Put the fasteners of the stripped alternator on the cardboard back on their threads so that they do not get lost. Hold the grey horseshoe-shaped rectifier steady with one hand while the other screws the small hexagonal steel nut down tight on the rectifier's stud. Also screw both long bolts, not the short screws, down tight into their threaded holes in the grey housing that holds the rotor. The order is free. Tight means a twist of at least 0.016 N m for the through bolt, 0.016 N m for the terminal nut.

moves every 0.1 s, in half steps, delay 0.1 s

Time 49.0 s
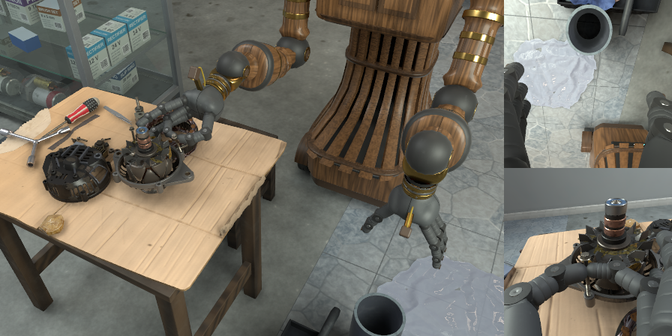C543 R456661445450520416414500551000t500490629i523578645m500506631r477578645e525678564 L571697407500600500412500548126t500576645i523426647m500426647r477426647e610666478

R501502506486492508500
R502502504489492507500
R501502503491494506500
hold
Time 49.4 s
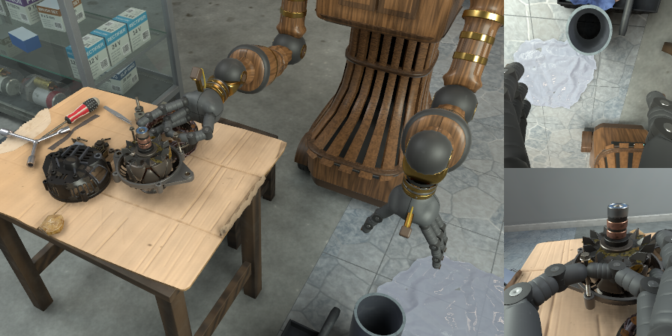C543 R457661446455509411411500546000t500490629i523578645m500506631r477578645e522678570 L571697407500600500412500548126t500576645i523426647m500426647r477426647e610666478

hold
hold
R500502500500506500500
R500502500500514500500
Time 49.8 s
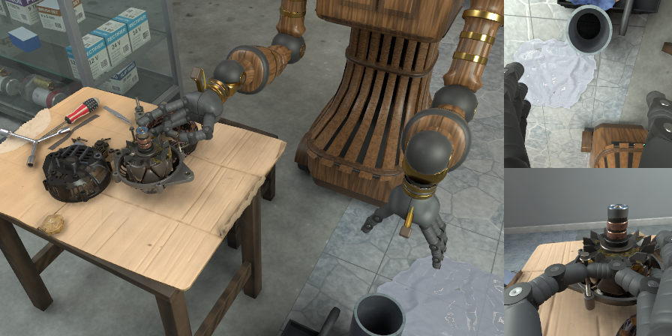C543 R457661446455508411411500546000t500490629i523578645m500506631r477578645e522678571 L571697407500600500412500548126t500576645i523426647m500426647r477426647e610666478

R503502499500522500500
R501502498500524500500
R500502500500522500500
R500502500500518500500
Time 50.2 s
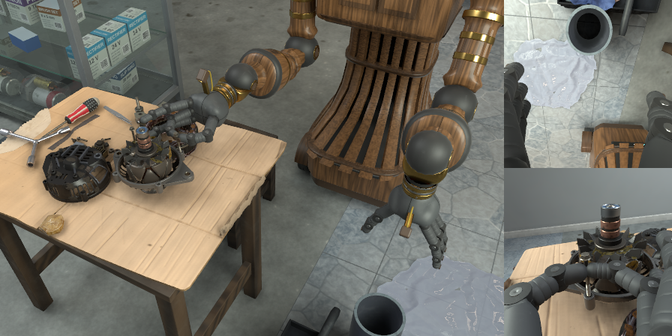C543 R457661446442508419419500559000t500490629i523578645m500506631r477578645e531678566 L571697407500600500412500548126t500576645i523426647m500426647r477426647e610666478

R500502500500510500500
hold
R500502500
hold
hold
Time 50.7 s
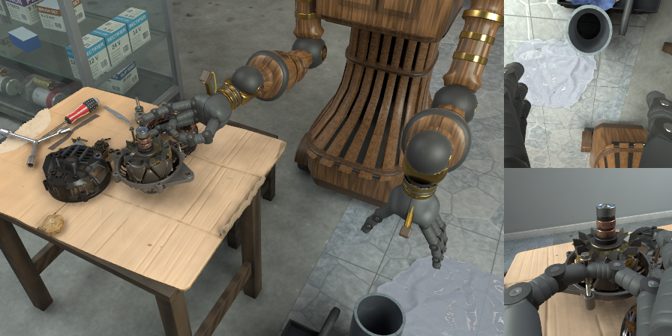C543 R457661446437508423423500564000t500490629i523578645m500506631r477578645e536677563 L571697407500600500412500548126t500576645i523426647m500426647r477426647e610666478

R500502500500494500500
R499502502500486500500
R499502502500480500500
R497502501500476500500
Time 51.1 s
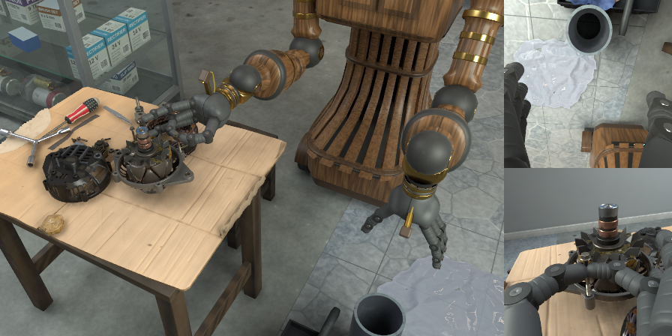C543 R457661446441507420420500560000t500490629i523578645m500506631r477578645e533678565 L571697407500600500412500548126t500576645i523426647m500426647r477426647e610666478

R498502499500478500500
R500502500500482500500
hold
hold
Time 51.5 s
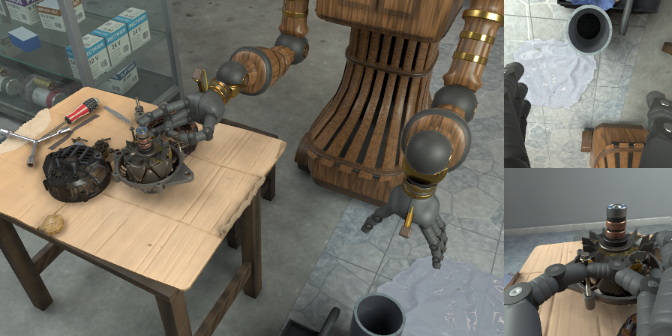C543 R457661446454507412411500546000t500490629i523578645m500506631r477578645e523678570 L571697407500600500412500548126t500576645i523426647m500426647r477426647e610666478

hold
R500502500501506498500
R500502500501514498500
R500502500500520500500
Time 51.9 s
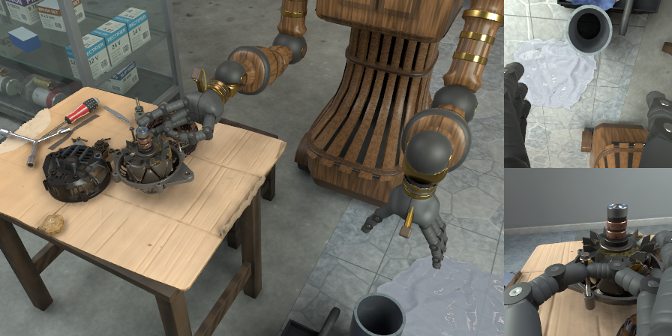C543 R457661446453508412412500547000t500490629i523578645m500506631r477578645e524678570 L571697407500600500412500548126t500576645i523426647m500426647r477426647e610666478

R500502500500524500500
R503502499500522500500
R503502499500518500500
R500502500
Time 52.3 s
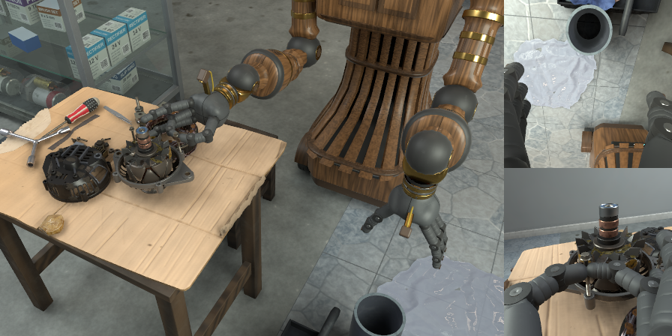C543 R457661446440508420420500560000t500490629i523578645m500506631r477578645e534678564 L571697407500600500412500548126t500576645i523426647m500426647r477426647e610666478

hold
hold
hold
R500502500 L500500500
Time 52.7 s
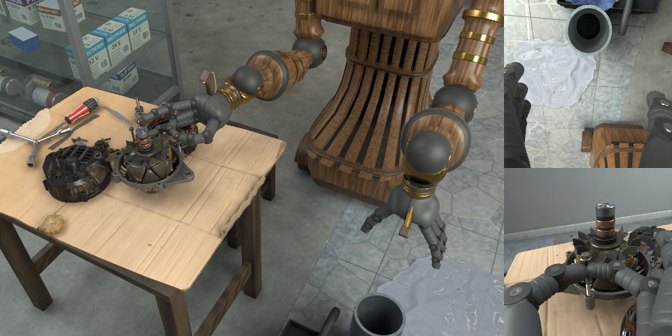C543 R457661447437508423423501564000t500490629i523578645m500506631r477578645e536677563 L571697407500600500412500548126t500576645i523426647m500426647r477426647e610666478

hold
R500502500500494500500
R500502500500486500500
R498502499500480500500
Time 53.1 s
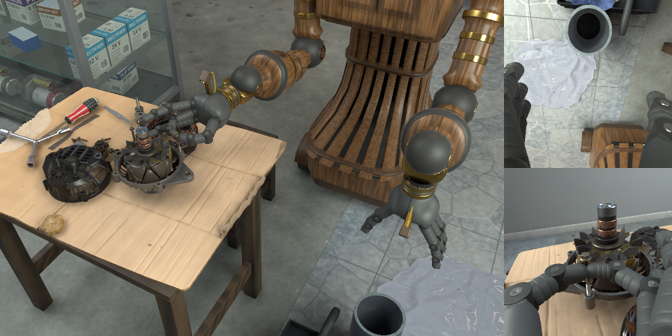C543 R457661446439507421421501561000t500490629i523578645m500506631r477578645e535678563 L571697407500600500412500548126t500576645i523426647m500426647r477426647e610666478

R497502501500476500500
R498502503502478501500
R499502502502482501500
R500502500500490500500
